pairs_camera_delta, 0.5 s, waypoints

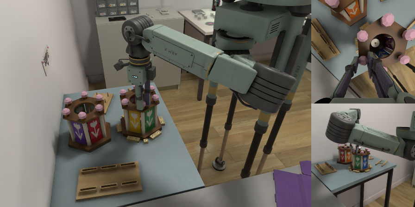R -47 -5 786, 1 81 59, 32 -56 77, 23. Base. Camera 617, -1 -81 -59

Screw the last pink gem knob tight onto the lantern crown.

position x=+0 y=+1 z=+1 rotation rx=+0.6 ry=+56.3 rz=+40.8 grip=-23 | base forward=+0 left=+0 turn_left=+0.0
